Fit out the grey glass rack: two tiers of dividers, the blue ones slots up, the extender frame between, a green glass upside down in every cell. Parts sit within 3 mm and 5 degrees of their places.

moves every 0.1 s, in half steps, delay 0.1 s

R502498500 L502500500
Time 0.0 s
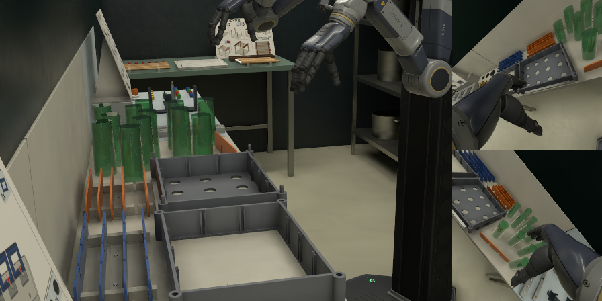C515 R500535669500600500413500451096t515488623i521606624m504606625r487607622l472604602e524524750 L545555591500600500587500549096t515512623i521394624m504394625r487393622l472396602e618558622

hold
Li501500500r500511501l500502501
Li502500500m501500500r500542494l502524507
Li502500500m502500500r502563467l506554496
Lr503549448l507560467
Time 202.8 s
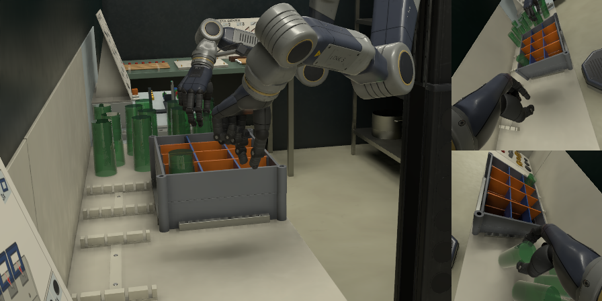C515 R477583634500600500466500406043t515517624i524575625m506576625r490540565l478539558e553557675 L502567489500600500557500418006t515468624i516439625m506457574r490460566l479461560e564537517

Rt501521495i499489498m500489497r500500497l501501498
Rt502520496r500500497l500500498
Rr500500497l500500498
Rr500500497l500500498
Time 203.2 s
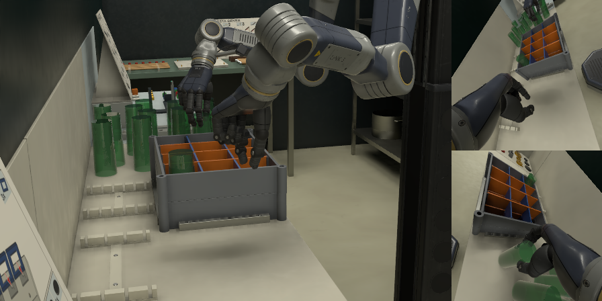C515 R477583634500600500466500406042t515518624i524575625m506576625r490540561l479540555e553557675 L502567489500600500557500418006t515468624i516439625m506457574r490460566l479461560e564537517

hold
R502494502r500501497l500501498
R502476502
R502452502
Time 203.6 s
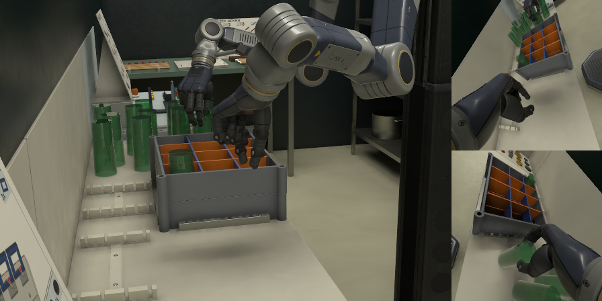C515 R477582634500600500466500406042t515518624i524575625m506576625r490540558l479541553e553557675 L502567489500600500557500418006t515468624i516439625m506457574r490460566l479461560e564537517

R500426502m500490498r499501499l500501499
R502408500
R504402487
R505404471r500502499l500500499
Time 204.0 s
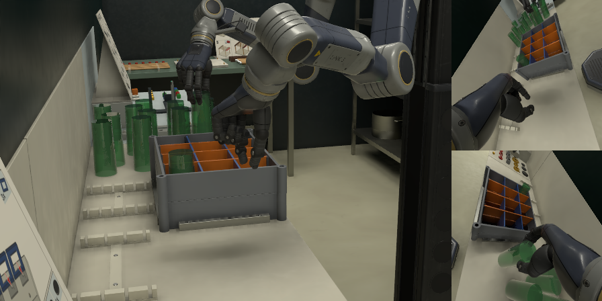C515 R477566633500600500466500406042t515518624i524575625m506576625r490541557l478542552e546556676 L502567489500600500557500418006t515468624i516439625m506457574r490460566l479461560e564537517

R510420448e441476498
R512440427e447478488
R516464410e460482476
R516482402
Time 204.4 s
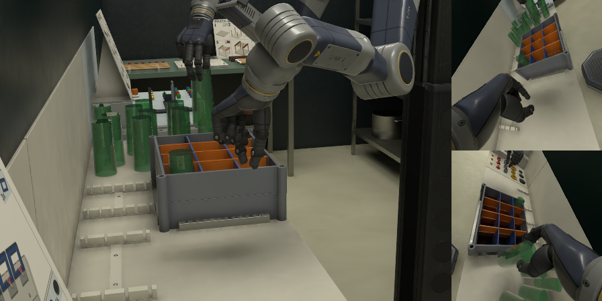C515 R478550620500600500466500406042t515518624i524575625m506576625r490543556l478542551e534551675 L502567489500600500557500418006t515468624i516439625m506457574r490460566l479461560e564537517

R518494398
R518498398
R518498400
R516498400
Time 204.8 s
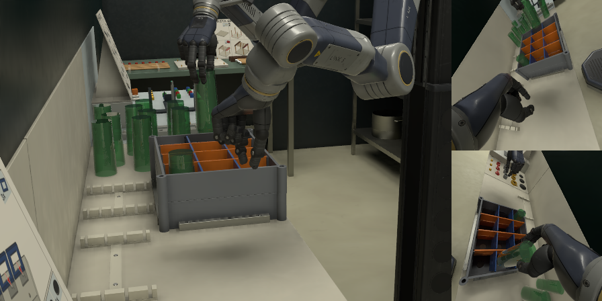C515 R482550597500600501466501406042t515518624i524575625m506576625r490543556l478542551e528548667 L502567489500600500557500418006t515468624i516439625m506457574r490460566l479461560e564537517

R516498400
R518498400
R518498398
R516496398
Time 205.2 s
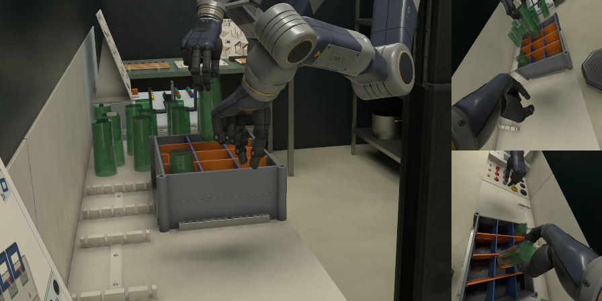C515 R485550575500600501466501406042t515518624i524575625m506576625r490543556l478542551e523543657 L502567489500600500557500418006t515468624i516439625m506457574r490460566l479461560e564537517

R516496400
R516498402
R514500415
R511500431
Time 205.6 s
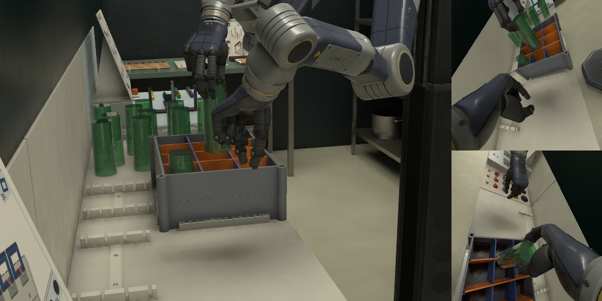C515 R488550552500600501466501406042t515518624i524575625m506576625r490543556l478542551e520535643 L502567489500600500557500418006t515468624i516439625m506457574r490460566l479461560e564537517

R507508458
R503516481
R499512496
hold
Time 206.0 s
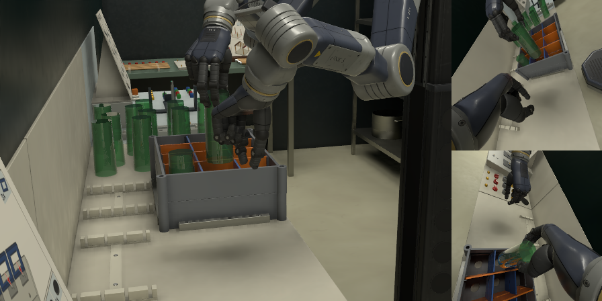C515 R489552544500600501466501406042t515518624i524575625m506576625r490543556l478542551e520531636 L502567489500600500557500418006t515468624i516439625m506457574r490460566l479461560e564537517

R503498504
hold
R503500504
R501514504
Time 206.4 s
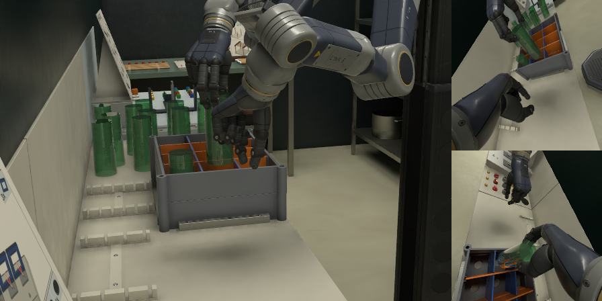C515 R489553544500600500466500406042t515518624i524575625m506576625r490543556l478542551e521532636 L502567489500600500557500418006t515468624i516439625m506457574r490460566l479461560e564537517

R501534506498500502500
R501554508
R501564508500500502500
R501570506
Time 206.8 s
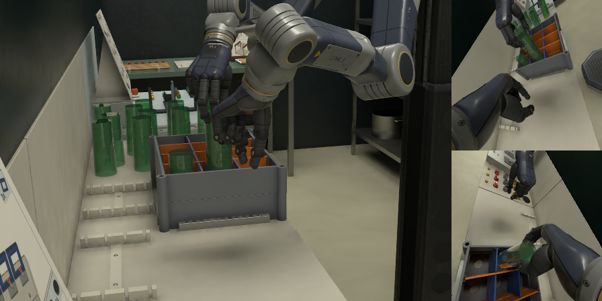C515 R489562544499600500466499406042t515518624i524575625m506576625r490543556l478542551e523535638 L502567489500600500557500418006t515468624i516439625m506457574r490460566l479461560e564537517

R502570502
R504564499
R504556499
R502538502
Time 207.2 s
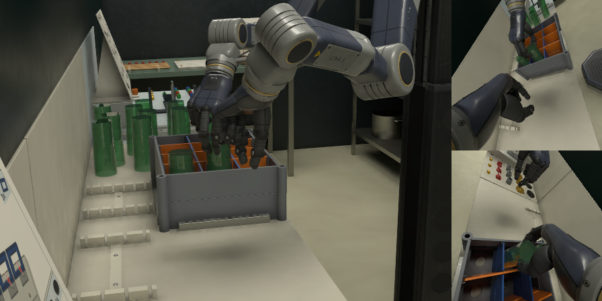C515 R489577544499600500466500406042t515518624i524575625m506576625r490543556l478542551e526539640 L502567489500600500557500418006t515468624i516439625m506457574r490460566l479461560e564537517

R502522502t501515497i499492499m500492498
R502508502t500505500i500497500m500497500
Rt500499500i500501500m500501500
Rt500498500i500502500m500502500
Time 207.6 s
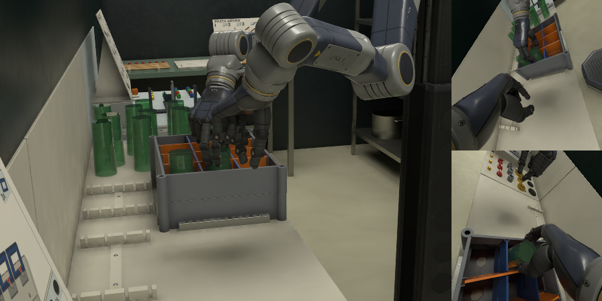C515 R489581544499600500466499406043t515517624i524575626m506576626r490543556l478542551e527540640 L503567489500600500557500418006t515468624i516439625m506457574r490460566l479461560e564537517

Rt500497500i500503500m500503500
Rt500496500i500504500m500504500
Rt500493500i500507500m500507500r500498504l501499504
Rt500495500m500505500r500499503l500499503
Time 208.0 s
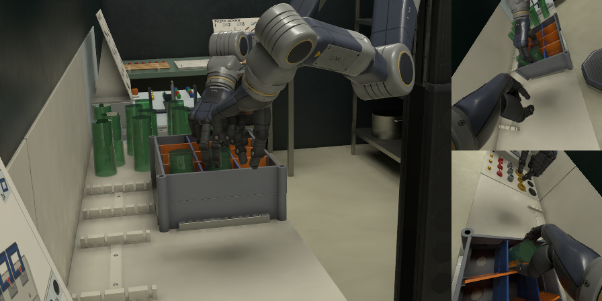C515 R489582544499600500466500406052t515513624i524579626m506581626r490543556l478542551e527540640 L502567489500600500557500418006t515468624i516439625m506457574r490460566l479461560e564537517

Rr500498507l501498506
Rl500499503
Rr500500504l500500503
Rr500500502l500500502
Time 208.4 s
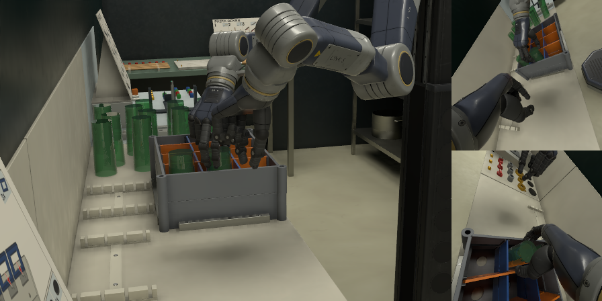C515 R489582544499600500466500406060t515509624i524584625m506584626r490540563l478539557e527540640 L502567489500600500557500418006t515468624i516439625m506457574r490460566l479461560e564537517

Rr500500502
hold
Rl501500501
R501494504
R501478504
R501458504e486488500
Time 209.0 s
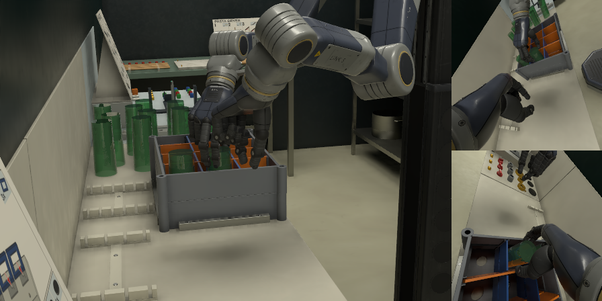C515 R489581544499600500466500406060t515509624i524584625m506584626r490540566l479539559e527540640 L502567489500600500557500418006t515468624i516439625m506457574r490460566l479461560e564537517

R496448511
R490452524t500499500i499502500m500501500
R477470546
R464486567
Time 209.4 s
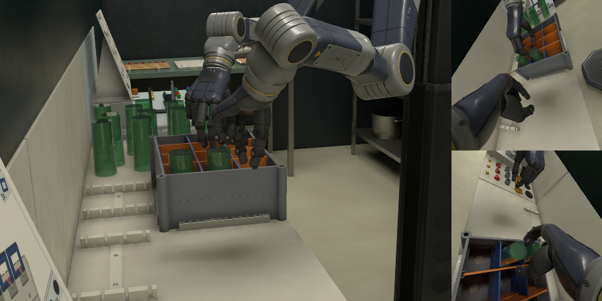C515 R487571547498600500466499406061t515509624i524585626m506585626r490540566l479539559e525538642 L503567489500600500557500418006t515468624i516439625m506457574r490460566l479461560e564537517

R455496582
R450498589
R448498592
R448498592
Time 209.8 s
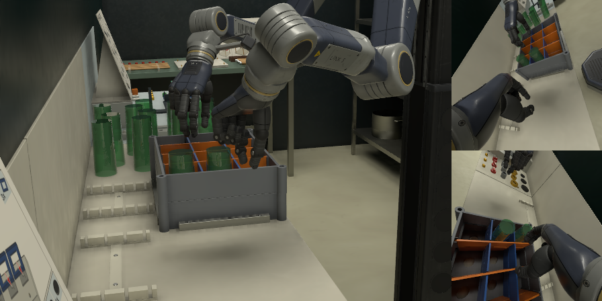C515 R477570565499600500466499406062t515508624i523585625m506585626r490540566l479539559e524542651 L502567489500600500557500418006t515468624i516439625m506457574r490460566l479461560e564537517

R448498592
R451500593500500498500
R449498594
R448498592
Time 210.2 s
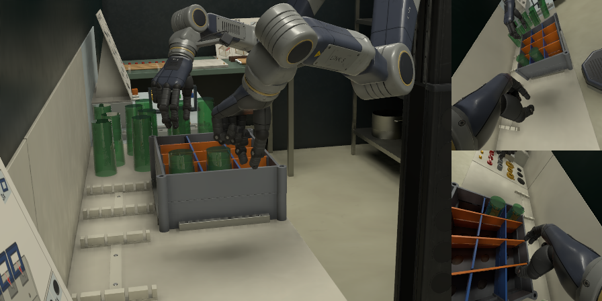C515 R465570585499600499466499406062t515508624i523585625m506585626r490540566l479539559e525544660 L503567489500600500557500418006t515468624i516439625m506457574r490460566l479461560e564537517

R448500592
R448498592
R448498592
R448498592
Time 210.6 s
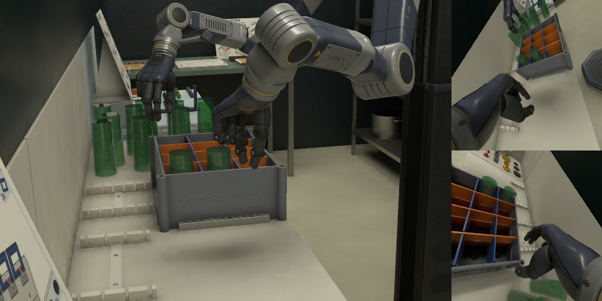C515 R454570604499600499466499406062t515508624i523585625m506585626r490540566l479539559e523544667 L502567489500600500557500418006t515468624i516439625m506457574r490460566l479461560e564537517

R449500594
R450498591
R456500580502500498500
R466502564e476476524
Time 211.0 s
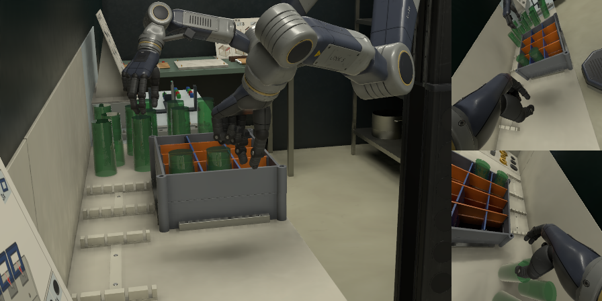C515 R442570624500600499466499406062t515508624i523585625m506585626r490540566l479539559e519540673 L502567489500600500557500418006t515468624i516439625m506457574r490460566l479461560e564537517

R479510542
R489518522
R497512509
R502504502
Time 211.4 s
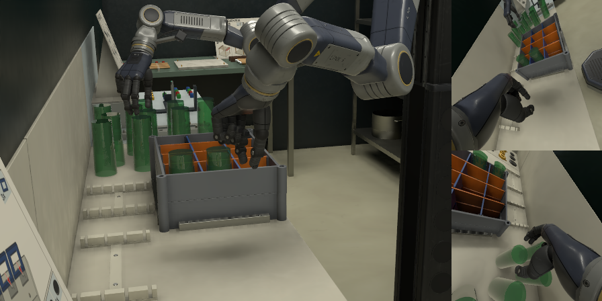C515 R438573632501600500466500406062t515508624i523585625m506585626r490540566l479539559e516537677 L502567489500600500557500418006t515468624i516439625m506457574r490460566l479461560e564537517

hold
hold
hold
hold
R502520502
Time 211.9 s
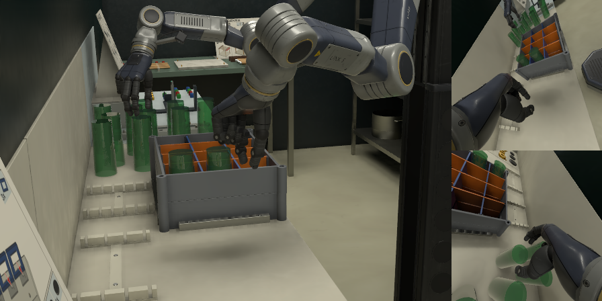C515 R438573631500600500466500406062t515508624i523585625m506585626r490540566l479539559e516537677 L502567489500600500557500418006t515468624i516439625m506457574r490460566l479461560e564537517

R502540502t500504500i500496500m500496500
R502544502t500505500i500495500m500495500
R502534502t500505500
R502520502t500503500i500499500m500498499
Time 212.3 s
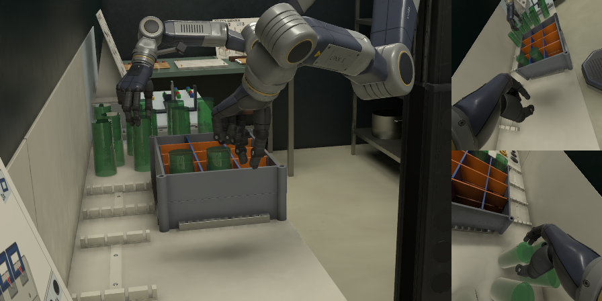C515 R438581631501600500466500406054t515512624i523581625m506581626r490540566l479539559e517539676 L502567489500600500557500418006t515468624i516439625m506457574r490460566l479461560e564537517

Rt500510499i500496500m500495499r500500498l500500499
Rt500502500i500498500m500498500r500499500l500500501
Rt500506500i500495500m500496500r500500499l500500499
Rt501512498i500493499m500493498r500500497l500500497
Rt501518497i500491499m500490498l501500497
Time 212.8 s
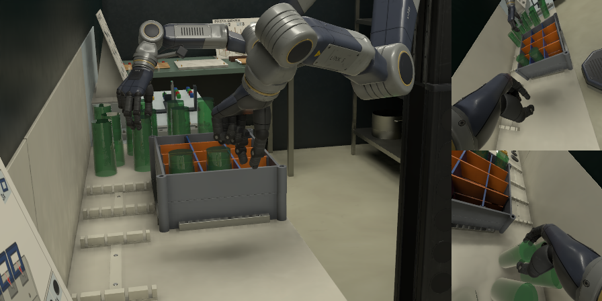C515 R438583631500600500466500406046t515517624i523578626m506578625r490540565l479539559e518539676 L502567489500600500557500418006t515468624i516439625m506457574r490460566l479461560e564537517

Rr500500497l501501498
Rt501519496i499490498m500488497r500500497l501501498
Ri499490498m500487497l500500498
Rr500500497l500500498
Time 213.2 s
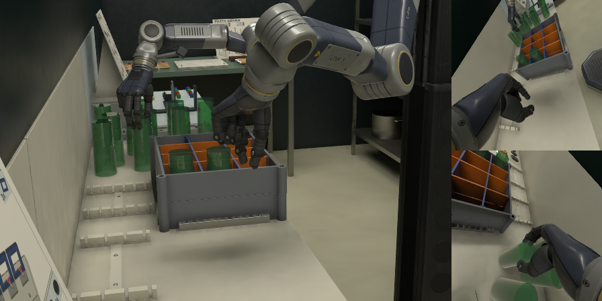C515 R438583631500600500466500406042t515519624i524576625m506577625r490540561l479540555e518539676 L502567489500600500557500418006t515468624i516439625m506457574r490460566l479461560e564537517

R502494502t502520496l500500498
R502474502
R502448500r500501498l500501498
R505420495
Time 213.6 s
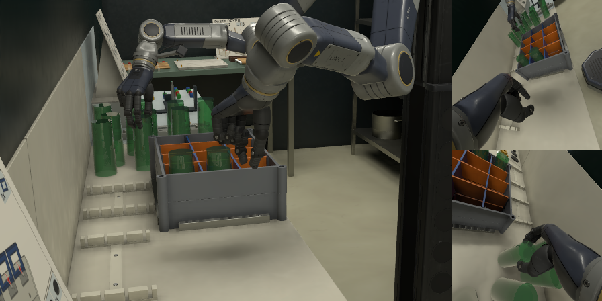C515 R438581631501600500466500406042t515519624i524575625m507576625r490540558l479540553e518539676 L502567489500600500557500418006t515468624i516439625m506457574r490460566l479461560e564537517

R512400488
R524396476r499501499l500501499
R537404464
R546418450500500500500
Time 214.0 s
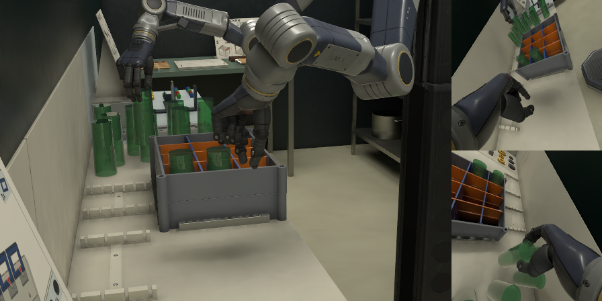C515 R440562628500600500466500406042t515519624i524575625m507576625r490541557l478541551e515536676 L502567489500600500557500418006t515468624i516439625m506457574r490460566l479461560e564537517

R556434436r500502499
R565454426
R570470422
R572484419
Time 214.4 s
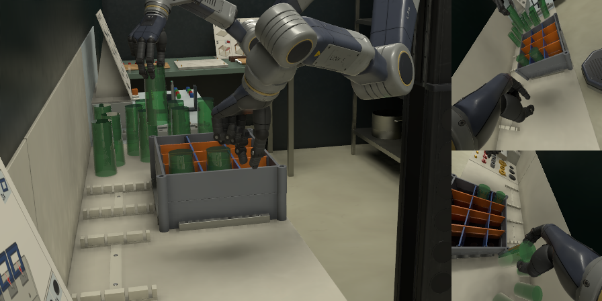C515 R452548615500600500465500406042t515519624i524575625m507576625r490543555l478542551e515537672 L502567489500600500557500418006t515468624i516439625m506457574r490460566l479461560e564537517

R572492419
R572496419
R574498419e510506472
R572498419
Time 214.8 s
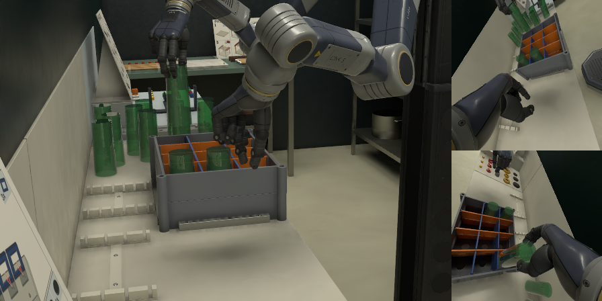C515 R467546596500600500466500406042t515519624i524575625m507576625r490543555l478542551e518540665 L502567489500600500557500418006t515468624i516439625m506457574r490460566l479461560e564537517

R572498419
R572498419
R573498417
R572496417
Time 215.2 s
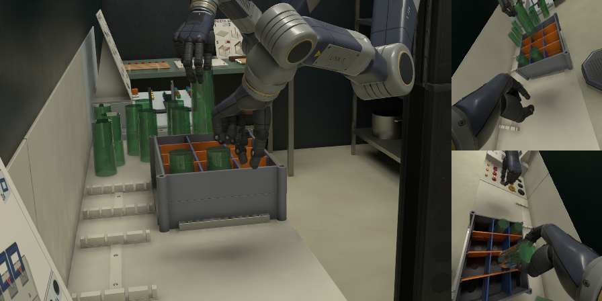C515 R482546578500600500466501406042t515519624i524575625m507576625r490543555l478542551e520540657 L502567489500600500557500418006t515468624i516439625m506457574r490460566l479461560e564537517

R572496419
R572496421498500500500
R571500424
R560508435
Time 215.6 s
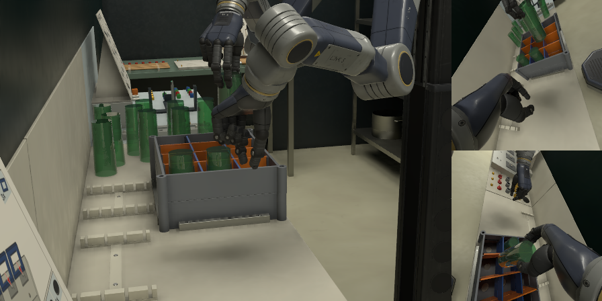C515 R498546559500600500466500406042t515519624i524575625m507576625r490543555l478542551e521538646 L502567489500600500557500418006t515468624i516439625m506457574r490460566l479461560e564537517

R544518450
R528528473
R513530490
R506518501
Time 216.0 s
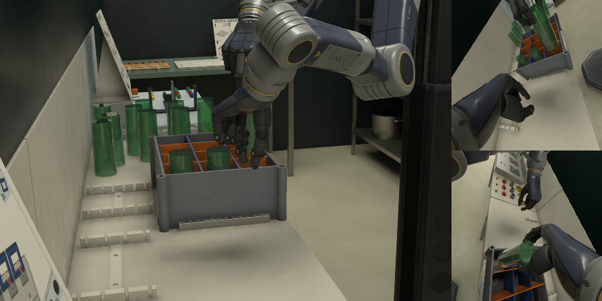C515 R507550547500600500465500406042t515519624i524575625m507576625r490543555l478542551e524537639 L503567488500600500557500418006t515468624i516439625m506457574r490460566l479461560e564537517

R503504504
hold
hold
R500508502500500502500
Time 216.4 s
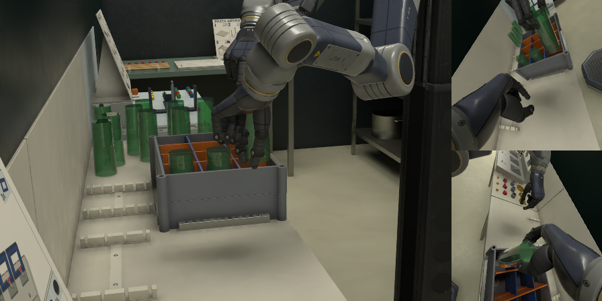C515 R508553547500600500466500406042t515519624i524575625m507576625r490543555l478542551e525538640 L502567489500600500557500418006t515468624i516439625m506457574r490460566l479461560e564537517

R498522502503500504500
R499538504
R499548506
R499554506
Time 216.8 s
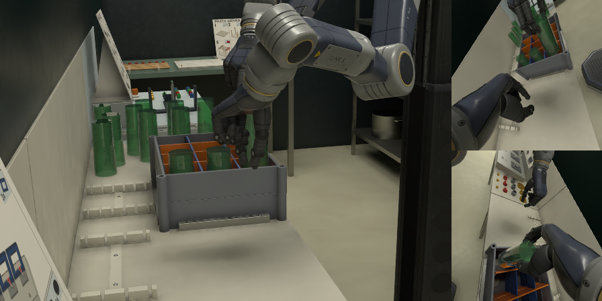C515 R507558547499600501466501406042t515519624i524575625m507576625r490543555l478542551e526540641 L502567489500600500557500418006t515468624i516439625m506457574r490460566l479461560e564537517

R499558504
R503562504
R504562501
R506552501
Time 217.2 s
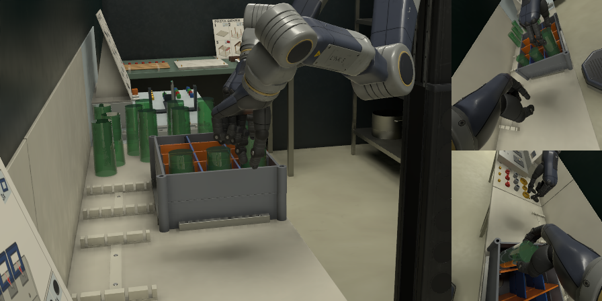C515 R507571548499600501466501406042t515519624i524575625m507576625r490543555l478542551e530544645 L502567489500600500557500418006t515468624i516439625m506457574r490460566l479461560e564537517

R506540499
R504526501
R502516502t501516497i499493499m500491498
R500506502t500505500i500498500m500497500
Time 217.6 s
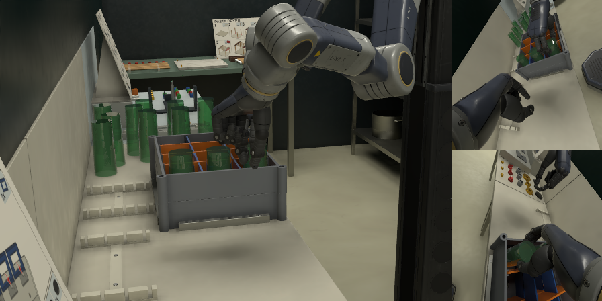C515 R508581547499600501466501406042t515519624i524575625m507576625r490543555l478542551e533546646 L502567489500600500557500418006t515468624i516439625m506457574r490460566l479461560e564537517

Rt500499500i500501500m500501500
Rt500498500i500502500m500502500
Rt500497500i500503500m500503500
R503500504t500496500i500504500m500504500
Rt500493500i500507500m500506500r500498504l500498504
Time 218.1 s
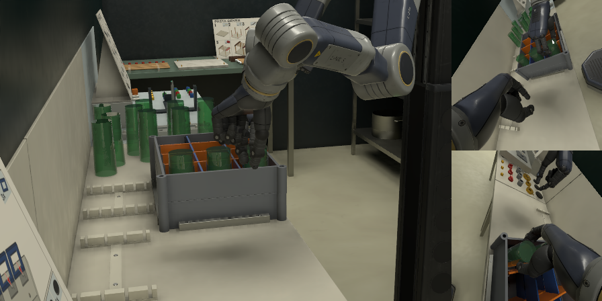C515 R507582547499600501466501406047t515515625i524577625m507579625r490543555l478542551e533546646 L503567489500600500557500418006t515468624i516439625m506457574r490460566l479461560e564537517

Rt500495500r500499503l500499503
Rr500498506l501498505
Rl500500503
Rr500500502l500500503
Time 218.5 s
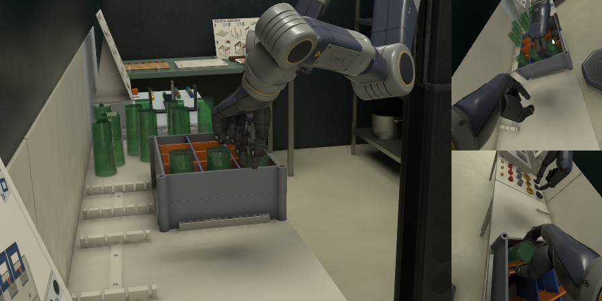C515 R508582547499600501466501406059t515510625i524584625m507584625r490541560l478540554e533546646 L503567489500600500557500418006t515468624i516439625m506457574r490460566l479461560e564537517

Rr500500502l500500502
Rr500500502
Rr500500502l501500501
Rr500500502l501500501
R500496502
R500478502l500499501
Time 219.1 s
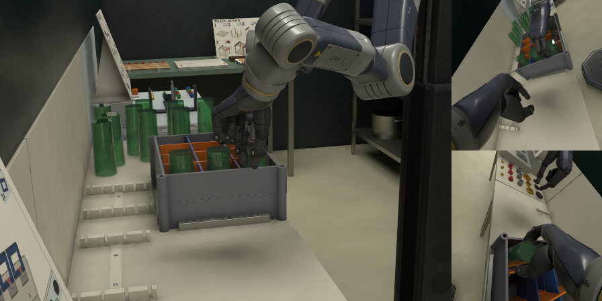C515 R508582547499600501466501406060t515509625i524584625m507584625r490541564l479540558e533546646 L502567489500600500557500418006t515468624i516439625m506457574r490460566l479461560e564537517

R501458504r500499501e483488495
R493448509500504500500
R483452517500510500500t500499500i500501500m500501500
R466468530500520500500
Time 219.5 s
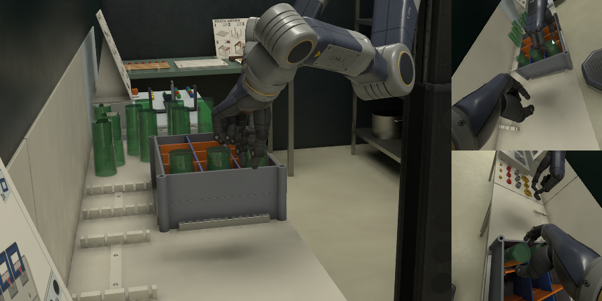C515 R507575548499600501465501407060t515509625i524584625m507584625r490540566l478539559e531545646 L503567489500600500557500418006t515468624i516439625m506457574r490460566l479461560e564537517

R454486542500526500500
R443496550500530500500
R436498555500534500500
R434498555500536500500
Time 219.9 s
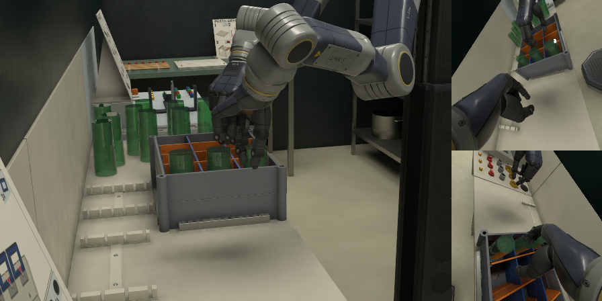C515 R497570556499600501448500414061t515509625i524585625m507585625r490540566l478539559e530546649 L502567489500600500557500418006t515468624i516439625m506457574r490460566l479461560e564537517

R436500555500536500500
R436500555500536500500
R436498555500536500500
R436498555500534500500
